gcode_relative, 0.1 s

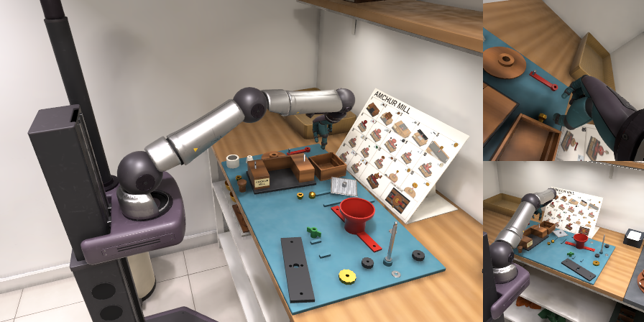R 712 245 82, 0 -1 -100, 2 100 -1, 24, tips 15 20 125, 15 74 125, 6 44 74, -10 41 66, -21 39 60. Base. Camera 113 -862 748, 22 83 -51, 96 -28 -5

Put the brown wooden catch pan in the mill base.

G91 G1 X-5.3 Y-11.4 Z2.9 A0.4 B-0.1 C0.5 S23.7
